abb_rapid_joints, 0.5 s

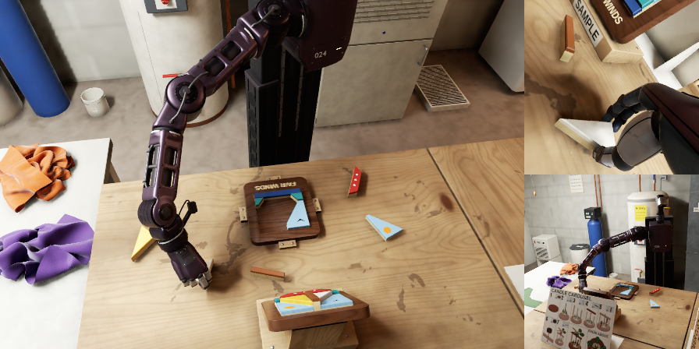R joints 66 72 -99 43 149 -42 -71, 457 -566 26, 0 0 -100, 98 22 0, 26, tips 12 20 104, 20 59 106, 5 57 105, -8 34 53, -18 32 48. Torso joints 719. Base. Camera 858 -613 874, -55 30 -78, 47 88 0
MoveAbsJ [65.9,71.9,-99.3,43.3,149.3,-42.2,-70.7], vmax, fine, tool0;
g_MoveTo 25.7;
Set_thumb [12.2,19.5,104.4];
Set_index [20.3,59.0,105.5];
Set_middle [5.4,56.6,104.6];
Set_ring [-8.3,34.0,53.1];
Set_little [-17.7,32.4,48.5];
Set_torso [719.1];
Set_base [0.0,0.0,0.0];

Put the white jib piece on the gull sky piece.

MoveAbsJ [72.4,75.9,-100.5,49.5,141.4,-43.1,-63.6], vmax, fine, tool0;
g_MoveTo 10.3;
Set_thumb [14.2,32.5,101.4];
Set_index [19.4,50.1,103.6];
Set_middle [5.4,52.8,103.9];
Set_ring [-8.3,33.9,50.2];
Set_little [-17.2,32.4,45.3];
Set_base [-0.1,-0.2,0.0];
